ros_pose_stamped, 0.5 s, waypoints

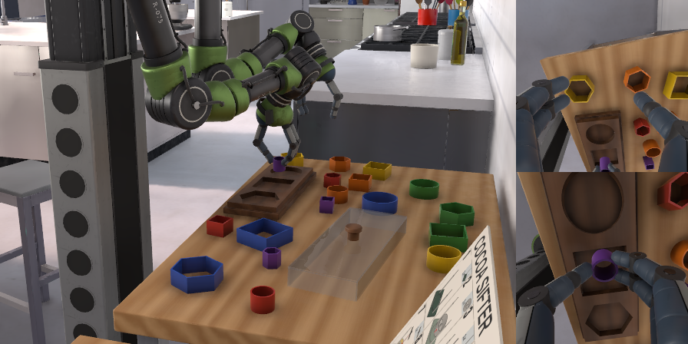R 250 201 904, 6 10 -99, 100 -6 5, 20, tips 0 -18 144, 12 19 146, -12 20 146. L 291 471 970, 0 0 -100, 96 -26 0, 74, tips 0 46 146, 12 -45 147, -12 -45 147. Base. Camera 653 -1268 1336, -28 91 -29, 96 30 0
right_pose: {position: {x: 0.2504, y: 0.2005, z: 0.9037}, orientation: {x: -0.726, y: -0.685, z: -0.055, w: 0.017}}
right_gripper: {position: 0.0201}
right_thumb: {thumb_x: 0.0000, thumb_y: -0.0180, thumb_z: 0.1437}
right_index: {index_x: 0.0115, index_y: 0.0189, index_z: 0.1457}
right_middle: {middle_x: -0.0115, middle_y: 0.0196, middle_z: 0.1459}
left_pose: {position: {x: 0.2913, y: 0.4707, z: 0.9696}, orientation: {x: -0.795, y: -0.607, z: -0.001, w: 0.000}}
left_gripper: {position: 0.0739}
left_thumb: {thumb_x: 0.0000, thumb_y: 0.0460, thumb_z: 0.1457}
left_index: {index_x: 0.0115, index_y: -0.0450, index_z: 0.1465}
left_middle: {middle_x: -0.0115, middle_y: -0.0450, middle_z: 0.1465}
base: {forward: 0.0000, left: 0.0000, turn_left: 0.000}

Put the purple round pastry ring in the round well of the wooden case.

right_pose: {position: {x: 0.2528, y: 0.2755, z: 0.9047}, orientation: {x: -0.802, y: -0.597, z: 0.002, w: 0.001}}
right_gripper: {position: 0.0051}
right_thumb: {thumb_x: 0.0000, thumb_y: -0.0009, thumb_z: 0.1367}
right_index: {index_x: 0.0115, index_y: 0.0034, index_z: 0.1401}
right_middle: {middle_x: -0.0115, middle_y: 0.0022, middle_z: 0.1394}
left_pose: {position: {x: 0.2911, y: 0.4708, z: 0.9695}, orientation: {x: -0.795, y: -0.607, z: -0.001, w: -0.001}}
left_gripper: {position: 0.0738}
left_thumb: {thumb_x: 0.0000, thumb_y: 0.0458, thumb_z: 0.1457}
left_index: {index_x: 0.0115, index_y: -0.0452, index_z: 0.1466}
left_middle: {middle_x: -0.0115, middle_y: -0.0452, middle_z: 0.1466}
